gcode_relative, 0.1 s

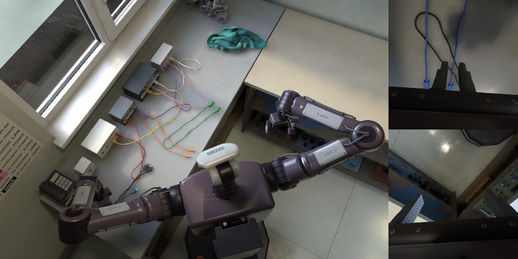R 329 -336 233, 0 0 -100, 0 100 0, 110. L 237 519 92, 0 0 -100, 94 33 0, 18. Base. Camera -211 77 1561, 43 -2 -90, -23 -97 -8

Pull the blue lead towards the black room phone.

T1 G91 G1 X-0.1 Y-0.4 Z-0.1
T2 G91 G1 X-1.8 Y7.1 Z-9.9 A0.0 B0.0 C0.6 S15.3
